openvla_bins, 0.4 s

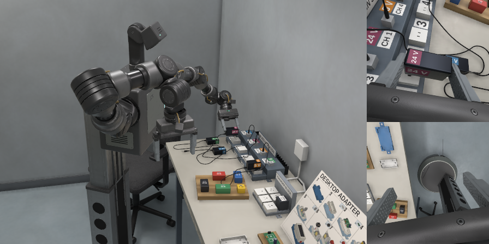R -27 101 1356, -1 90 43, -93 15 -34, 110. L 273 40 2394, 16 87 -47, -98 8 -20, 69. Base. Camera 1179, 1 -90 -43

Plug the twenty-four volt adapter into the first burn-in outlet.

128 128 128 128 128 128 255 131 129 129 128 128 128 137 128 128 128
